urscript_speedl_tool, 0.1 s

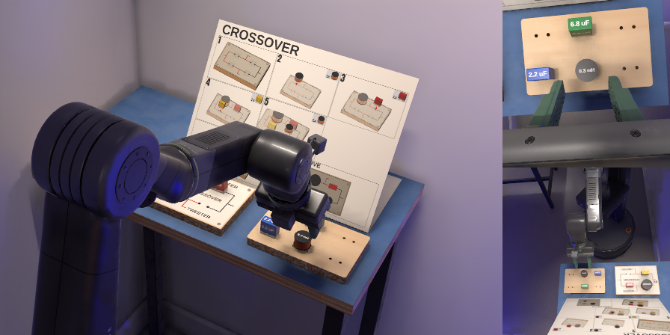R 122 844 933, 21 90 39, 88 0 -48, 48. Base. Camera 935, 3 61 79, 100 -5 0

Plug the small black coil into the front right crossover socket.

speedl(in_tool([0.000, -0.001, 0.004, 0.00, 0.00, 0.00]), a=5)
rq_move(143)
set_base([0.000, 0.000, 0.00])
